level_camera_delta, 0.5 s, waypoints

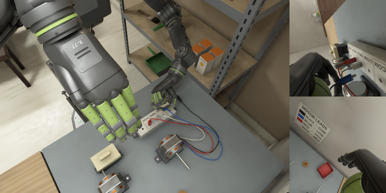R -61 297 177, 0 100 0, 69 0 -73, 96, tips 15 -12 123, 21 106 124, 4 106 125, -13 107 122, -28 104 102. L 65 652 349, 13 50 -85, 99 1 15, 0, tips 17 -36 106, 19 -54 108, 6 -44 66, -10 -42 59, -22 -41 54. Base. Camera 754, -1 84 54, 100 2 0

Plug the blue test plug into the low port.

R500500500 L500520505468498502501t500498499i500503498m500500501r500500500l500500500
